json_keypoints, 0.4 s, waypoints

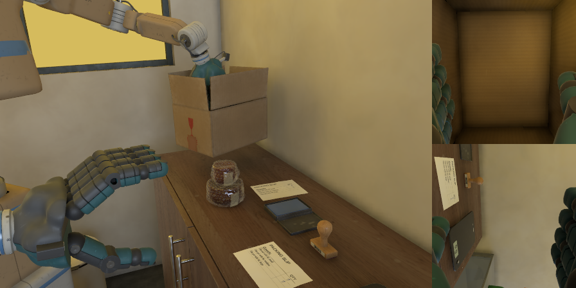R 539 -30 207, 59 80 -12, 8 9 99, 146, tips 0 -88 180, 43 84 184, 14 84 184, -14 84 184, -43 84 184. L 357 654 222, 15 34 -93, 92 -39 0, 150, tips 0 88 183, 43 -88 184, 14 -88 184, -14 -88 184, -43 -88 184. Camera 866 -414 472, -42 85 -31, 90 43 -4
{"right": {"points": [468.2, -125.7, 220.8, 533.1, -37.4, 124.5, 545.6, -22.7, 289.3], "thumb": [0.0, -87.7, 180.4], "index": [42.7, 84.0, 183.7], "middle": [14.2, 84.0, 183.7], "ring": [-14.2, 84.0, 183.7], "little": [-42.7, 84.0, 183.7]}, "left": {"points": [339.4, 613.5, 333.8, 435.1, 620.8, 222.5, 279.0, 687.3, 222.0], "thumb": [0.0, 87.7, 182.8], "index": [42.7, -87.7, 184.4], "middle": [14.2, -87.7, 184.4], "ring": [-14.2, -87.7, 184.4], "little": [-42.7, -87.8, 184.4]}}

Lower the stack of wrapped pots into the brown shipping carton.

{"right": {"points": [468.5, -125.4, 221.0, 533.2, -37.3, 124.4, 545.9, -22.4, 289.2], "thumb": [0.0, -87.2, 181.0], "index": [42.7, 84.1, 184.0], "middle": [14.2, 84.1, 184.0], "ring": [-14.2, 84.1, 184.0], "little": [-42.7, 84.1, 184.0]}, "left": {"points": [362.6, 556.3, 377.8, 458.1, 532.9, 266.0, 323.3, 646.6, 266.0], "thumb": [0.0, 126.2, 159.5], "index": [42.7, -106.3, 176.4], "middle": [14.2, -107.1, 175.9], "ring": [-14.2, -106.3, 176.4], "little": [-42.7, -106.3, 176.4]}}
